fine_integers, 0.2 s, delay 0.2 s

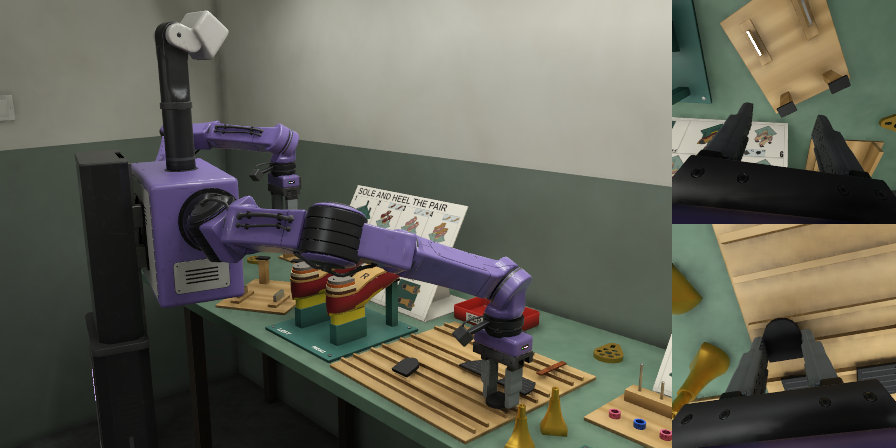R 494 -521 31, 0 0 -100, -24 97 0, 39. L 360 260 211, 0 0 -100, -14 99 0, 68. Base. Camera -201 -1442 621, 37 90 -23, 92 -39 -3
49398,-52100,3133,-3741,31187,17,3945,36013,25977,21056,2206,-31332,-52,6799,0,0,0

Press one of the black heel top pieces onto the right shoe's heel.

48149,-48439,10093,-3739,31178,22,2956,36006,25990,21057,2206,-31333,-49,6799,3,1,-1
